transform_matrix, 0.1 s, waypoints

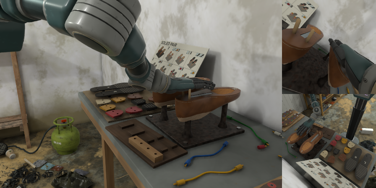R 564 -263 930, 46 -2 -89, 89 -4 46, 29, tips 56 104 74, 27 143 96, 4 153 102, -17 145 97, -40 122 85. Base. Camera 51 -860 1226, 46 83 -32, 87 -49 0
matrix: 0.045 0.887 0.460 0.564 0.999 -0.039 -0.022 -0.263 -0.001 0.461 -0.887 0.930; gripper: 0.029; thumb: 0.056 0.104 0.074; index: 0.027 0.143 0.096; middle: 0.004 0.153 0.102; ring: -0.017 0.145 0.097; little: -0.040 0.122 0.085
base: 0.000 0.000 0.000

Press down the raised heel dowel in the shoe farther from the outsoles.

matrix: 0.051 0.881 0.470 0.565 0.998 -0.056 -0.003 -0.263 0.023 0.470 -0.883 0.955; gripper: 0.028; thumb: 0.056 0.104 0.075; index: 0.027 0.144 0.096; middle: 0.005 0.154 0.102
base: 0.000 0.000 0.001
